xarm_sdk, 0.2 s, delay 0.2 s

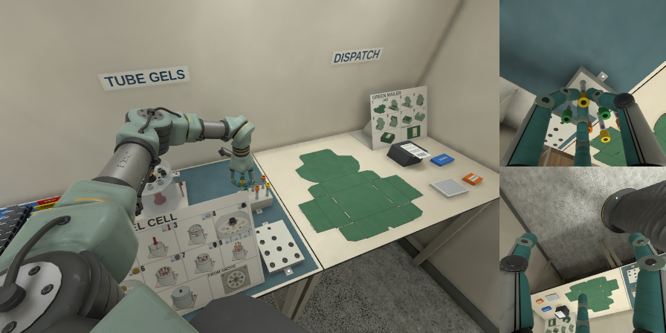R 308 -461 1345, 0 0 -100, 0 100 0, 142, tips 0 -82 147, 71 41 147, -71 41 147. L 569 386 972, 0 0 -100, 86 51 0, 12, tips 0 15 146, 11 -7 146, -12 -7 146. Base. Head 33 40. Camera 97 45 1549, 64 41 -65, 54 -84 0
right.set_servo_cartesian([308.3, -460.7, 1345.0, 179.9, -0.1, 180.0])
right.set_gripper_position(850)
right.move_thumb(0.0, -81.8, 146.7)
right.move_index(70.7, 40.8, 146.7)
right.move_middle(-70.7, 40.8, 146.7)
left.set_servo_cartesian([568.9, 385.5, 972.3, 179.8, -0.1, 120.3])
left.set_gripper_position(70)
left.move_thumb(0.0, 14.6, 146.1)
left.move_index(11.1, -6.8, 145.9)
left.move_middle(-12.1, -7.3, 145.9)
base.move(0.0, 0.0, 0.0)
head.move(32.8, 40.1)

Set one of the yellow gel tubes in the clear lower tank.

right.set_servo_cartesian([308.0, -460.9, 1345.1, 179.9, -0.1, 180.0])
left.set_servo_cartesian([568.5, 387.5, 1021.9, 179.8, -0.1, 120.4])
left.set_gripper_position(0)
left.move_thumb(0.0, 5.2, 141.8)
left.move_index(-0.8, 1.1, 138.6)
left.move_middle(0.3, 0.1, 139.1)
base.move(0.1, -0.1, 0.0)
